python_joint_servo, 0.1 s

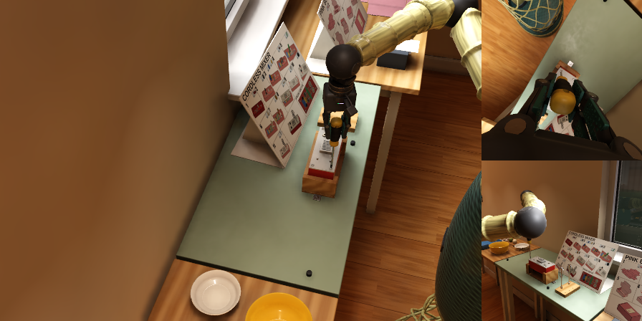R joints 112 60 86 128 -72 -95 -47, 552 -222 281, -1 0 -100, 90 43 0, 31. Torso joints 626. Base. Camera 286 888 1393, 31 -60 -74, -91 -42 -4
arm.servo_j([1.948, 1.043, 1.502, 2.227, -1.256, -1.658, -0.823])
arm.gripper.move(0.031)
torso.move(0.626)
base.move(0.000, 0.000, 0.000)

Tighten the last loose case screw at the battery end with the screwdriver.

arm.servo_j([1.912, 1.049, 1.542, 2.227, -1.259, -1.673, -1.274])
arm.gripper.move(0.022)
